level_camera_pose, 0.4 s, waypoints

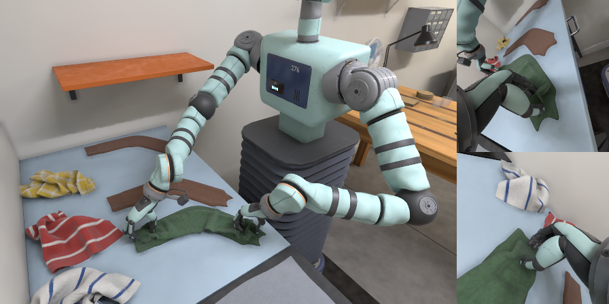R -213 597 514, 0 100 0, -82 0 -57, 28, tips 13 17 104, 18 57 105, 4 58 105. L 80 597 538, 0 100 0, 94 0 -35, 27, tips 12 -20 104, 18 -60 106, 4 -60 105. Base. Camera 1414, 2 53 85, 100 -3 0
R447649378500600500418500443028t500500500i500500500m500500500 L520649385500600500594500465027t500500500i500500500m500500500 B500500500

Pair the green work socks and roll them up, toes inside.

R447649378500600500418500443004t501516497i500492498m500496499 L520649385500600500594500465032t500503500i500497500m500499500
